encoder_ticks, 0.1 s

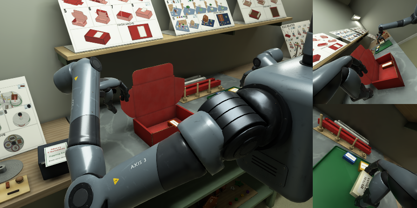R joints 11 37 15 100 31 -82 9, 564 -505 63, 0 1 -100, 97 -23 -1, 69, tips 16 5 124, 28 91 125, 6 91 124, -14 42 56. L joints 22 56 3 111 100 -75 -33, 557 232 203, 16 -32 -94, -39 85 -35, 45, tips 17 -16 124, 26 -78 125, 6 -78 125, -13 -40 67. Torso joints 636. Base. Camera -172 525 555, 77 -47 -42, -54 -84 -5
2176,2473,2223,3185,2399,1119,2153,69,16,5,124,28,91,125,6,91,124,-14,42,56,2295,2684,2086,3316,3182,1192,1675,45,17,-16,124,26,-78,125,6,-78,125,-13,-40,67,636,0,0,2048

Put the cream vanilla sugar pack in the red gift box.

2164,2448,2197,3262,2430,1088,2111,55,17,26,122,27,79,125,6,79,123,-13,42,56,2294,2684,2086,3316,3182,1192,1674,46,17,-16,124,26,-78,125,6,-78,125,-13,-40,66,636,0,0,2048
